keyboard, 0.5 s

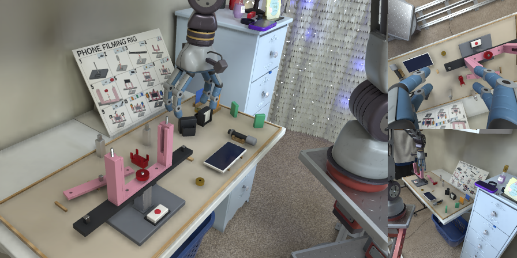R 21 351 681, -4 100 -3, -80 -5 -60, 84, tips 19 -50 147, 18 50 147, -18 50 147, -18 -50 147. Base. Camera 1429, 4 52 85, 100 -7 0

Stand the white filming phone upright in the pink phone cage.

> d48 f75 w50 i2 q43
